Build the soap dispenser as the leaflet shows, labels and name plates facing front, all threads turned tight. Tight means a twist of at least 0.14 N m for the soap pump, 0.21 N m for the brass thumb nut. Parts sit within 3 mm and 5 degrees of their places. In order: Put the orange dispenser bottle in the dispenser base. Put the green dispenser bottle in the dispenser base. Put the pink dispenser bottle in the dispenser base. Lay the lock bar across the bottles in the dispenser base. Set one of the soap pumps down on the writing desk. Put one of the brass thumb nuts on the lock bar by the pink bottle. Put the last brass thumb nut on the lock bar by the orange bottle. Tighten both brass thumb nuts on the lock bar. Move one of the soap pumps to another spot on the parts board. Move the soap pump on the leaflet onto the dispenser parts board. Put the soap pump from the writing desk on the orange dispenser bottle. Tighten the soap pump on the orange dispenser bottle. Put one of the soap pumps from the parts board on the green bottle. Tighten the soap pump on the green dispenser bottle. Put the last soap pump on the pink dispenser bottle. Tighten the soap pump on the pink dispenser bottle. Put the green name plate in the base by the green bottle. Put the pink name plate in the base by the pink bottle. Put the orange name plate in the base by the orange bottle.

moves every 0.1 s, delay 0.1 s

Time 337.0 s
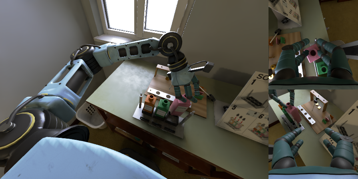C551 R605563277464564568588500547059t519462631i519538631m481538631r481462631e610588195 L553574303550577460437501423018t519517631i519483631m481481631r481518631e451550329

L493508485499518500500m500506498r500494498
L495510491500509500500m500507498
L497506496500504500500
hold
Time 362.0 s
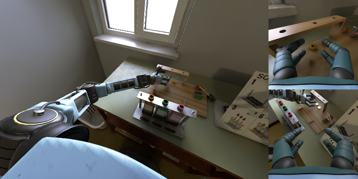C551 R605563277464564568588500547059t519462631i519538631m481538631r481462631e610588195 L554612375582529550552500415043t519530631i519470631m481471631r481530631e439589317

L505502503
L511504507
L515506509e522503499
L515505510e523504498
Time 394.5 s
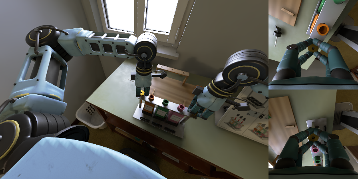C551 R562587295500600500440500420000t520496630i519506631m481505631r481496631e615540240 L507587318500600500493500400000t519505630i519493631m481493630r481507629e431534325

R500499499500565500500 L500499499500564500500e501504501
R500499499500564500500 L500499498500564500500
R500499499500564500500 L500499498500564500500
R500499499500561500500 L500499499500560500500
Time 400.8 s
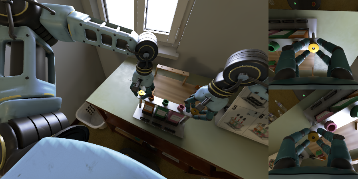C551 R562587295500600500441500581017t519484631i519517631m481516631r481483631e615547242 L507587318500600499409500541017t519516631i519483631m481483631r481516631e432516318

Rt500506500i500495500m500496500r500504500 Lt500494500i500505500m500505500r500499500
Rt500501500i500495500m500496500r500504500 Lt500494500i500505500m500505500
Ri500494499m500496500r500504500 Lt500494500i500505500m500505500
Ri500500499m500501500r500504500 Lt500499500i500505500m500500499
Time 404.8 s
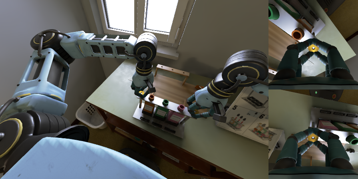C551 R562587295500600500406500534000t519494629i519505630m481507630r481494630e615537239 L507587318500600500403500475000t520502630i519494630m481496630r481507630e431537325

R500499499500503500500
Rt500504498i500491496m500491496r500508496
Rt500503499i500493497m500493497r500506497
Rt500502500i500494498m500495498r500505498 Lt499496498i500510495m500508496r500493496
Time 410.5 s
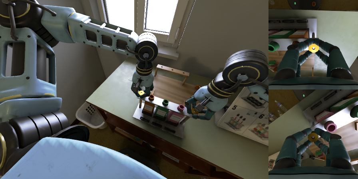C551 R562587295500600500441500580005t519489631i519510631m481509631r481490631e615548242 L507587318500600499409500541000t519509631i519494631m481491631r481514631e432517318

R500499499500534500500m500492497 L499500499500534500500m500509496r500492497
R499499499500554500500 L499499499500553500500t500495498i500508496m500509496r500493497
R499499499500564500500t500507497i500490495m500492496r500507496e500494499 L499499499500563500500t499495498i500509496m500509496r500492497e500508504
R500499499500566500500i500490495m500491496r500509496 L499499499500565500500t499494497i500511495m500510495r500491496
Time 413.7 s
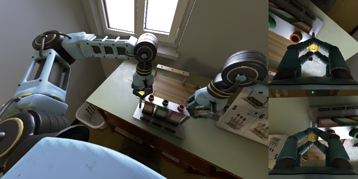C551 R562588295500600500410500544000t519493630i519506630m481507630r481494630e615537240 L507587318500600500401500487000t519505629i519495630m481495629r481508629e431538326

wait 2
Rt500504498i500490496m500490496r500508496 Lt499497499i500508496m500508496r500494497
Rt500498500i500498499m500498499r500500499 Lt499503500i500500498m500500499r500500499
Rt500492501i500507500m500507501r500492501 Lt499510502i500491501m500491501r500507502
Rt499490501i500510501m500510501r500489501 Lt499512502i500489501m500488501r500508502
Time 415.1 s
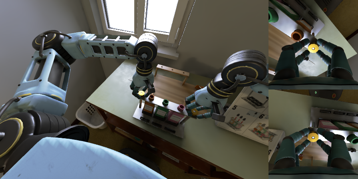C551 R562587295500600500402500520018t518483631i519517631m481517631r481483631e615537240 L507587318500600500407500463018t518517631i519483631m481482631r481517631e431537326

R500500499500434500500 L499499499500435499500
R499500499500434500500 L499499499500434500500
R499500499500434500500 L499500499500434500500
R500499499500434500500 L500500499500434500500e501492498
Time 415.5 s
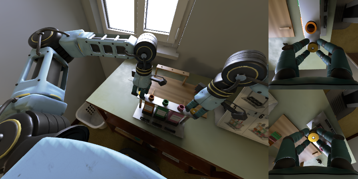C551 R562587295500600499418500443018t518483631i519517631m481517631r481483631e615539240 L507587318500600500462500407018t518517631i519483631m481483631r481517631e431535325

R500499499501433500500 L500500499501435500500
R500499499501433500500 L500499499501435500500
R499500499500433500500e500502501 L499499499500435500500
R499500499500434500500 L499499499500434499500
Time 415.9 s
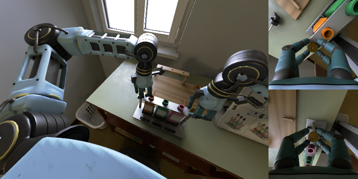C551 R562587295500600500487500401018t518483631i519517631m481517631r481483631e615541241 L507587318500600500542500409018t518517631i519483631m481483631r481517631e431533325

R499500499500434500500 L499499500500434500500e500492498
R500499499501434500500 L500499499500434500500
R500499499501433500500 L500499499500435500500
R500500499500433500500 L500500499501435500500e501491497
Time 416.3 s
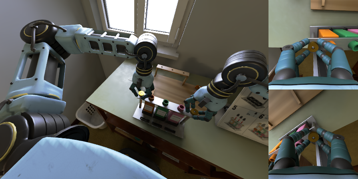C551 R562587295500600500564500423018t518483631i519517631m481517631r481483631e615542241 L507587318500600500595500469018t518517631i519483631m481483631r481517631e431530324

R500500499500434500500 L500500499501435500500
R500500499500434500500 L499500499500434500500
R500499499500434500500 L500499499500434500500
R499499499500433500500e500502501 L500499499500434500500e502490497
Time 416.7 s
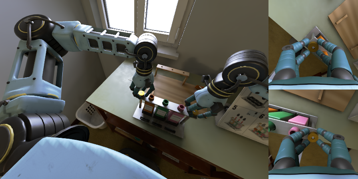C551 R562587295500600500600500496018t518483631i519517631m481517631r481483631e615544241 L507587318500600500588500548018t518517631i519483631m481483631r481517631e431527323

R499500499500433500500 L500499499500435500500
R499500499500433500500 L499499499500435500500
R500500499500434500500 L499500499500435500500
R500499500500434500500 L499500500500434500500e502488495
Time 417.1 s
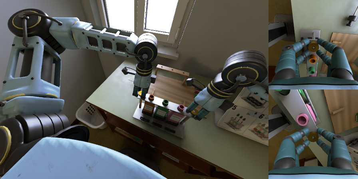C551 R562588295500600500570500571018t518483631i519517631m481517631r481483631e615546242 L507587318500600500525500597018t518517631i519483631m481483631r481517631e431524322

R500499500500434500500 L500500499500434500500
R500499499500434500500 L500499499500434500500
R500500499500433500500e501502499 L500499499500435500500
R499500499500433500500 L499499499500435500500
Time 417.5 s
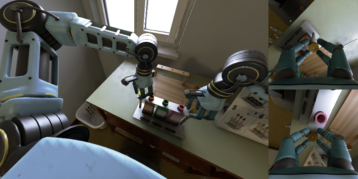C551 R562587295500600500495500600018t518483631i519517631m481517631r481483631e615547242 L507587318500600500446500584018t518517631i519483631m481483631r481517631e431520320

R499500499500446500500 L499499500500447500500
R499499499500468500500 L500499499500468500500
hold
hold
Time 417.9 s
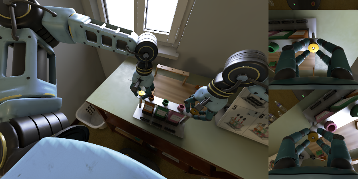C551 R562587295500600500441500581018t518483631i519517631m481517631r481483631e615548242 L507587318500600500409500542018t518517631i519483631m481483631r481517631e432517318

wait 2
Rt500504500i500495500m500495500r500504500 Lt500495500i500506500m500505500r500495500
hold
R500500499t500504500i500494500m500495500r500504500 Lt500495500i500506500m500505500r500495500
Rt500504500i500494500m500495500r500504500 Lt500495500i500506500m500505500r500501500
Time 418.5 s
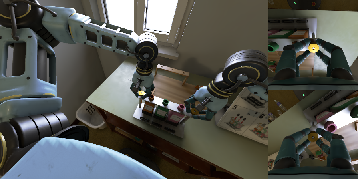C551 R562587295500600500440500580012t518486631i519514631m481514631r481485631e615548242 L507587318500600500409500541011t518514631i519486631m481486631r481514631e432517318

Rt500504500i500494500m500495500r500504500 Lt500495500i500506500m500505500r500501500
Rt500500501i500499500m500495500r500504500 Lt500495500i500506500m500505500
Rt500499500m500499500r500505500 Lt500499499i500502499m500502499r500497499
Rt500502499i500495498m500497498r500502499 Lt500496498i500505497m500506497r500491497
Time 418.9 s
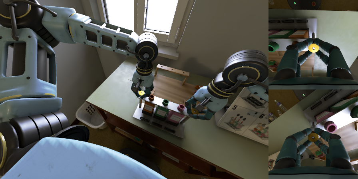C551 R562587295500600500440500580006t518488631i519511632m481510632r481489631e615548242 L507587318500600500409500541001t518509632i519492632m481490632r481515631e432517318

Rt500506497i500490496m500492496r500506497 L499500500t500493497i500509495m500511495r500486495
Rt500508497i500487495m500489495r500508496 Lt500493497m500511495r500488495
R500499499500512500500m500490496 L500499499500512500500t500496498i500506497m500508496r500492497
R500499499500534500500t500506498m500492497 L500499499500534500500e500504503
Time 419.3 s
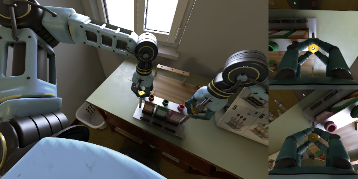C551 R562587295500600500441500581004t519489630i519509631m481508631r481491630e615548242 L507587318500600499409500542000t519507630i519494630m481492631r481510630e432517318

R500499499500554500500i500490496 L500499499500553500500t500496498i500507497m500508497
R500499499500564500500i500490496m500492497r500507497 L499499499500562500500t500495498i500510496m500509497r500492497
R500499499500566500500t500505498i500490495m500491496r500508497 L499499499500565500500t499494497i500511495m500510496r500490496
R500499499500567500500t500506498i500489495m500490495r500509496 L499499499500566500500t499493497i500512494m500510495e499509504
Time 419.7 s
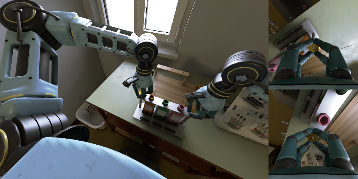C551 R562588295500600500501500600000t519491630i519506631m481506630r481492630e615547242 L507587318500600500451500587000t519507630i519494630m481494630r481509630e432520320

R500499499500567500500m500490495e500494499 L500499499500566500500r500490496
R499499498500567500500t499506498i500488495m500489495r500510496 L500499499500566500500
R499499499500566500500i500488494r500510495 L500499499500565500500
R499499499500566500500t499506497 L500499499500565500500
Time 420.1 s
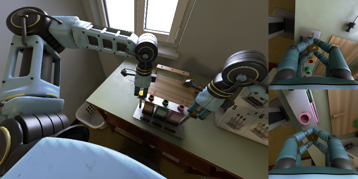C551 R562588295500600500575500567000t519492630i519505631m481506630r481493630e615546242 L507587318499600500531501595000t519506630i519494630m481495630r481508630e431523321

R499499499501566500500 L500499499500566499500e500508503
R499499499501567500500 L500499499500566499500
R499499499500567500500 L501499499500566499500
R499499500500567500500e499492500 L501499499500566500500
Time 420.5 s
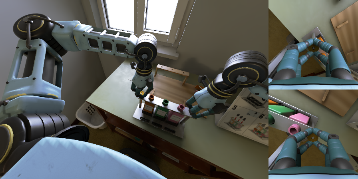C551 R562588295500600500600500490000t519492630i519505631m481506630r481493630e615545241 L507587318500600500590500543000t519505629i519494630m481495630r481507629e431527323

R499499500500566500500 L501499498500566500500
R499499500500566500500 L501499498500566500500e501505502
R499499500500567500500 L500499498500566500500
R500499500500567500500 L500499498500566500500
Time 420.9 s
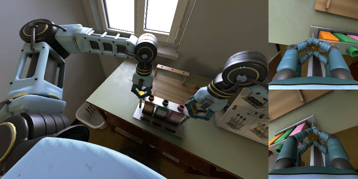C551 R562588295500600500560500420000t519493630i519505631m481506630r481493630e615542241 L507587318500600500593500463000t519505629i519494630m481495630r481507629e431530324

R500499500500567499500 L500499498500565500500
R500499500500567499500 L500499498500565500500
R500499500500567500500 L500499498499566500500e500506502
R500499500501566500500 L500499498499566500500
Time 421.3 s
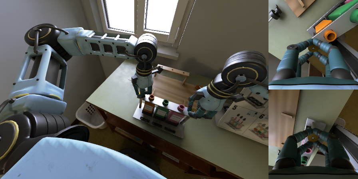C551 R562588295500600499481499402000t519493630i519505631m481506630r481493630e615541241 L507588318500600501537501407000t519505629i519494630m481495630r481507629e431533324

R500499500501566500500 L500499498500566500500
R500499500500566499500e499493500 L500499498500566500500
R501499500500567500500 L500499498500566500500
R501499500500567500500 L500499498500566500500e501504501
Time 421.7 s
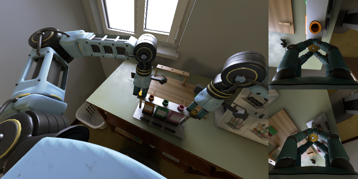C551 R562588295500600500415500447000t519493630i519505631m481506630r481493630e615540240 L507588318500600500457500410000t519505629i519495630m481495630r481507629e431535325

R501499500500567500500 L500499498500566500500
R501499500500567500500 L500499498500566501500
R501499500500554500500 L500499498500553501500
R501499499500532500500 L500498498500532500500
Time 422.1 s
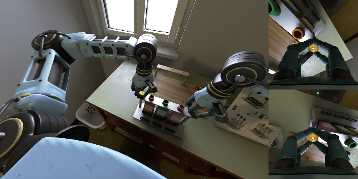C551 R562588295500600500404500527000t519493630i519505631m481506630r481493630e615538240 L507588318500600500405500469000t519505629i519495630m481495630r481507629e431537326

hold
hold
Lt499496499i500510496m500508497r500493497
Lt499497499i500508497m500506497r500495498
Rt500505498i500490495m500490495r500508496 Lt499498499i500507497m500505498r500496498
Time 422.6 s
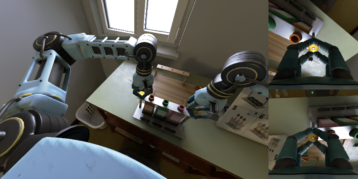C551 R562588295500600499410500544000t519493630i519505631m481506630r481493630e615537240 L507588318501600500401501488000t519505630i519495630m481494630r481507630e431538326

Rt500499500i500499498m500499498r500501499 Lt499504500i500499499m500499499r500501499
Rt500493501i500508500m500508500r500493501 Lt499510501i500492501m500491501r500507501
Rt500491501i500511500m500511501r500490501 Lt499511501i500489501m500489501r500509501
Rt499490502i500512501m500511502r500489502 Lt500510501i500489501m500489501r500509502
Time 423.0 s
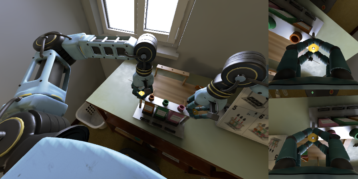C551 R562588295500600499410500544003t519489630i519509630m481509630r481491630e615537240 L507588318501600500401501487004t519511630i519491630m481490630r481511630e431538326

Ri500510501m500510501 Lt500505500m500492500r500508501
Rt500498500i500503500m500504500r500497500 Lt500501500i500497500m500497500
Rt500501500m500501500 Lm500500501r500501500
R499499500500489500500i500498500m500498500r500501500 L499500499500488500500i500501500m500501500r500498500
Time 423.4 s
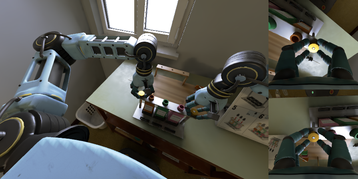C551 R562588295500600500410500544021t518482631i519519631m481519631r481482631e615537240 L507587318501600500401500487019t518518631i519482631m481482631r481519631e431538326

R499499499500469500500 L499500499500467500500e501495499
R499499499501452500500 L499500499500449500500m500501500
R500500499501443500500e500501500 L500499499500440500500
R500500499500440500500 L500499499500438500500
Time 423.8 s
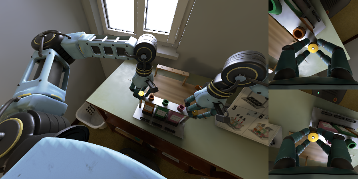C551 R562588295500600500400500505018t518483631i519517631m481517631r481483631e615538240 L507588318500600500415500448018t518517631i519483631m481483631r481517631e431537326

R500500499500440500500 L500499499500437500500e500492498
R499499499500440500500 L499500500500437500500
R499499499500440499500 L499499499500437500500
R499499499501440499500 L500499499500437500500
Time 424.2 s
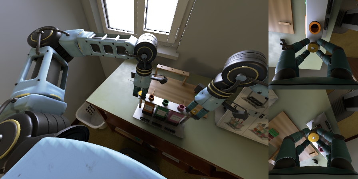C551 R562588295500600500423499436018t518483631i519517631m481517631r481483631e615539240 L507587318500600500477500403018t518517631i519483631m481483631r481517631e431535325

R500500499500440500500 L500499499501437500500
R500500499500440500500 L500500499501437500500e500491498
R500500499500440500500 L499500499501437500500
R499500499500440500500 L499499499500437499500
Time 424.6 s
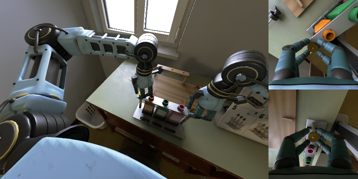C551 R562588295500600500487500401018t518483631i519517631m481517631r481483631e615541241 L507587318500600500552500415018t518517631i519483631m481483631r481517631e431533325

R499499499500440500500e500502501 L499499499500437499500
R500499499501440500500 L500499499500437500500
R500499499501440500500 L500500499500437500500
R500500499500440500500 L500499499500437500500e502491497
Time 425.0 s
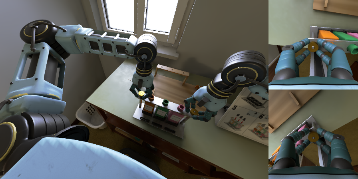C551 R562588295500600500559500419018t518483631i519517631m481517631r481483631e615542241 L507588318500600500597500477018t518517631i519483631m481483631r481517631e431530324

R500500499500440500500 L500500499500437500500
R499500499500440500500 L499499499500437500500
R499499499500440500500 L499499499500437500500
R500499499500440500500e500501501 L500499499500437500500e502491497
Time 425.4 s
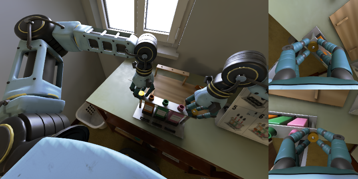C551 R562588295500600500598500481018t518483631i519517631m481517631r481483631e615544241 L507587318500600500585500553018t518517631i519483631m481483631r481517631e431527323

R500499499500440500500 L500500499500437500500
R500500499500440500500 L500500499500437500500
R500500499500440500500 L499500499500437501500
R500500500500451500500 L499499500500449500500
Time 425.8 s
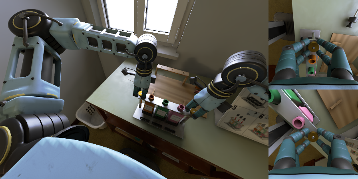C551 R562588295500600500585500553018t518483631i519517631m481517631r481483631e615545242 L507588318500600500523500597018t518517631i519483631m481483631r481517631e431525322

R499499500500471500500 L500499500500470500500
R499499499 Le501495498
hold
R500500499
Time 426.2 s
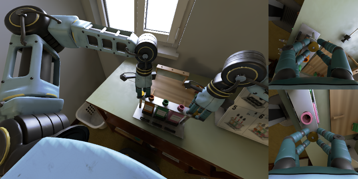C551 R562588295500600500562500579018t518483631i519517631m481517631r481483631e615546242 L507587318500600500487500599018t518517631i519483631m481483631r481517631e431523321

hold
Rt500506500i500495500m500495500r500505500 Lt500496500i500505500m500505500r500495500
hold
Rt500506500i500495500m500495500r500505500 Lt500496500i500505500m500505500r500495500
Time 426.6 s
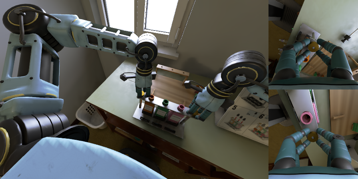C551 R562588295500600500562500579013t518486631i519515631m481515631r481485631e615546242 L507587318500600500487500599014t518515631i519485631m481485631r481515631e431522321

Rt500506500i500495500m500495500r500505500 Lt500495500i500505500m500505500r500495500
Rt500506500i500495500m500495500r500506500 Li500505500m500505500r500495500
Rt500506500i500495500m500495500r500506500 Lt500495500i500506500m500505500r500495500
Rt500505499i500494500m500495500r500507499 Lt500495500i500506500m500506500r500494500
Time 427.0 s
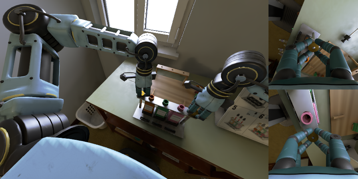C551 R562588295500600500562500578002t518492632i519510631m481510631r481489632e615546242 L507587318500600500487500599005t518511631i519490632m481490631r481510631e431522321

Ri500497499m500497499r500504498 Lt500494500
Rt500508497i500492497m500492497r500510496 Lt500498499i500504499m500503499r500496499
Rt500511495i500487494m500487494r500514494 Lt500494497i500510496m500509496r500490496
Rt500512495i500485493m500485493r500516493 Lt500490495i500515493m500514493r500485493
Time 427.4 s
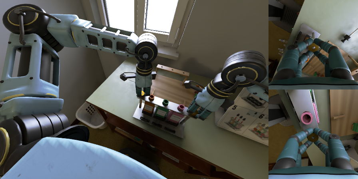C551 R562588295500600500562500579000t519494632i519508632m481508631r481492632e615546242 L507587318500600500487500599001t519509632i519492632m481493632r481508632e431522321

Ri500486493 Lt500489495i500517492m500516492r500483492
R500499499500511500500 L500500499500512500500m500514493
R500499499500531500500t499510495 L499499499500533500500
R500499500500549500500e500494499 L499499499500551500500r500486493
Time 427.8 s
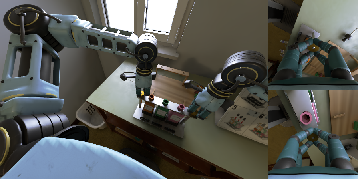C551 R562588295500600500568500574000t519495632i519507631m481506631r481494631e615546242 L507587318500600500495500600000t520506630i519494632m481496631r481506631e431522321

R500499500501557500500 L500500499500560500500
R500499500501560500500 L500499499500563500500
R500499500500560500500 L500499499500563500500e500506503
R500499500500560500500 L500499499500563500500
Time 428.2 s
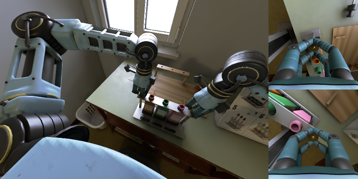C551 R562588295500600500599500513000t519495632i519507631m481506631r481494631e615544241 L507587318499600500563501577000t520506630i519494632m481496630r481505631e431526322

R500499500500560500500 L500499499500563500500
R500499500500560500500 L500499499500564500500
R500499500500560500500 L501499499500564499500e500506502
R500499500500560500500 L501500499500564499500
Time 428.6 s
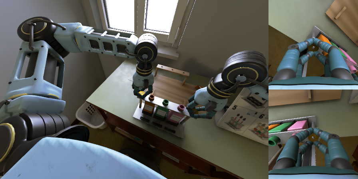C551 R562588295500600500582500442000t519495631i519507631m481506631r481495631e615544241 L507588318499600500600501510000t520505630i519494632m481496630r481505631e431529323

R500499500500560500500 L501499499500563500500
R500499499500560500500 L501499498500563500500
R500499499500560499500e499492500 L501499498500564500500
R500499499500560499500 L500499498500564499500
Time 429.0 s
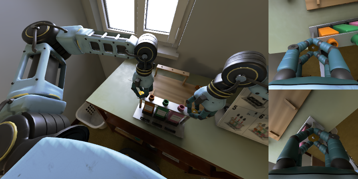C551 R562588295500600500520500402000t519496631i519507631m481506631r481495631e615543241 L507588318500600500577500436000t520505630i519494632m481496631r481505631e431531324

R500499499500560500500 L500499498500564500500e500504501
R500499499500560500500 L501499498500563500500
R500499499500560500500 L501499498500563500500
R500499499500560500500 L501499498500564500500
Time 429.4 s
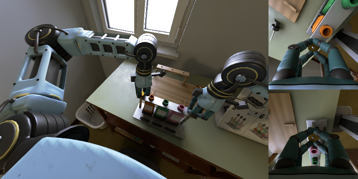C551 R562588295500600500448500414000t519496631i519507631m481506631r481495631e615540240 L507588318500600500508500400000t520505630i519494632m481496631r481505631e431533324

R500499499500560500500 L501499498500564500500
R500499499500560500500 L501499498500564500500e501506502
R500499499500560500500 L500499498499563500500
R500499499500560500500 L500499498500564500500
